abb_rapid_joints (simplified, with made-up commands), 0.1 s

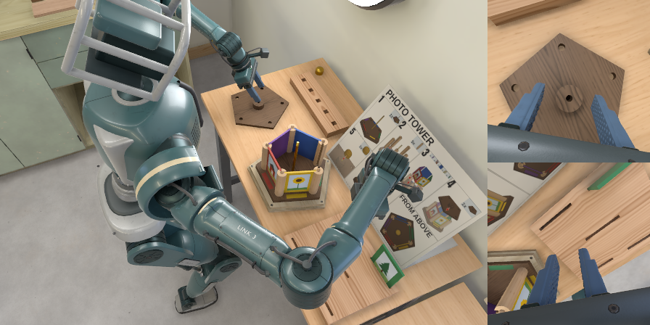R joints 110 64 -109 97 -79 90 57, 452 -355 179, -5 1 -100, -42 -91 1, 26. L joints 88 68 -105 127 -118 53 35, 424 211 78, 39 -25 -89, -55 -84 -1, 59. Torso joints 371. Base. Camera 24 -649 1052, 20 52 -83, 93 -38 -1
T_ROB_R: MoveAbsJ [110.2,63.9,-108.9,97.4,-79.4,90.1,57.0], v10, fine, tool0;
T_ROB_R: g_MoveTo 25.8;
T_ROB_L: MoveAbsJ [87.7,67.6,-105.4,127.4,-117.7,53.4,35.1], v10, fine, tool0;
T_ROB_L: g_MoveTo 59.2;
Set_torso [371.3];
Set_base [0.0,0.0,0.0];

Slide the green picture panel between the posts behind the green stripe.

T_ROB_R: MoveAbsJ [109.3,65.0,-109.2,93.6,-80.1,89.9,68.8], v200, fine, tool0;
